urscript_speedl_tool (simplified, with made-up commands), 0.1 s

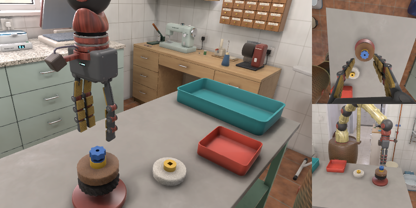R -114 285 457, 2 100 0, -82 1 57, 65. Camera 501, 3 43 90, 100 -6 0

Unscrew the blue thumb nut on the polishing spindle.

speedl(in_tool([-0.003, 0.000, -0.001, 0.00, 0.00, 0.00]), a=5)
rq_move(130)
